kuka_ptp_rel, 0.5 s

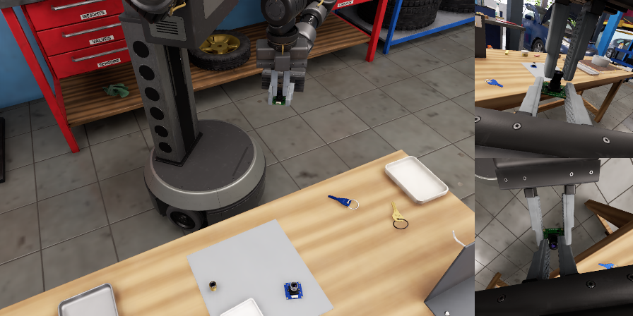R joints -41 137 44 129 -62 21 59, 420 -321 884, 0 0 -100, 95 31 0, 13. L joints 65 -6 -101 91 15 -15 -116, 419 -319 853, 16 -99 0, -99 -16 0, 31. Torso joints 564. Camera 601 -1041 1393, -27 65 -71, 94 35 -4

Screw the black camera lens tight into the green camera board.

R: PTP_REL {A1 -0.20, A2 -0.32, A3 0.51, A4 0.12, A5 -0.36, A6 -0.19, A7 59.97}
R: GRIP(10.8)
L: PTP_REL {A1 0.03, A2 0.00, A3 0.01, A4 0.05, A5 -0.01, A6 -0.05, A7 0.01}
L: GRIP(25.7)
